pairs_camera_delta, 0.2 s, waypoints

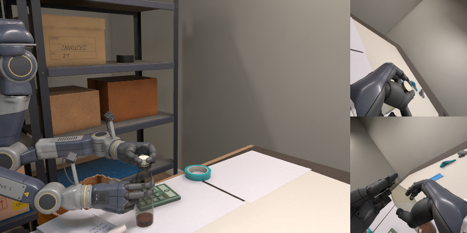R -92 198 817, 71 5 70, 71 -6 -71, 39, tips 28 24 123, 24 80 126, 6 77 125, -10 43 56, -22 42 51. L -84 119 786, 22 24 -95, -98 5 -21, 3, tips 16 -35 122, 17 -58 122, 6 -49 65, -10 -43 56, -22 -42 51. Camera 499, 0 -97 -24

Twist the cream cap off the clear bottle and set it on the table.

R: position x=-2 y=+14 z=+3 rotation rx=+0.0 ry=-0.2 rz=+1.8 grip=-14 thumb thumb_x=-5 thumb_y=+48 thumb_z=-26 index index_x=-3 index_y=-33 index_z=-9 middle middle_x=-1 middle_y=-28 middle_z=-11 ring ring_x=+0 ring_y=+0 ring_z=+0 little little_x=+1 little_y=+0 little_z=+0 | L: position x=+3 y=+1 z=+0 rotation rx=-0.7 ry=-9.8 rz=-2.1 grip=-3 thumb thumb_x=+8 thumb_y=-47 thumb_z=-33 index index_x=+10 index_y=+43 index_z=-33 middle middle_x=+0 middle_y=+2 middle_z=+1 ring ring_x=+0 ring_y=+1 ring_z=+0 little little_x=+0 little_y=+0 little_z=+0
